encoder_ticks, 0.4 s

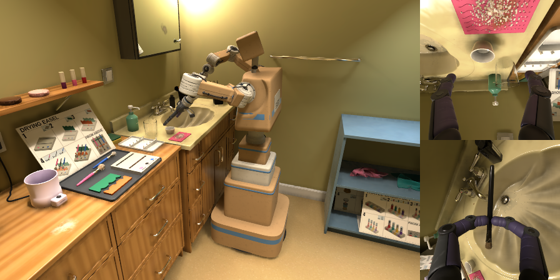R joints 125 18 -106 102 -64 -10 -42, 537 -113 144, 62 16 -77, -60 -53 -60, 3, tips 0 -10 130, 0 10 130. L joints 123 51 -106 139 -77 -25 85, 447 291 100, 67 -1 -74, 2 100 0, 126, tips 0 74 146, 0 -74 147. Torso joints 379. Base. Camera -332 1615 640, 34 -85 -41, -93 -37 -1
3465,2258,838,3205,1321,1931,1573,3,0,-10,130,0,10,130,3448,2633,839,3624,1170,1765,3011,126,0,74,146,0,-74,147,379,0,0,2048

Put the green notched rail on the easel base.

3465,2258,838,3205,1321,1931,1573,0,0,-2,125,0,-4,121,3448,2633,839,3624,1170,1765,3011,126,0,75,146,0,-74,147,379,-1,97,2049
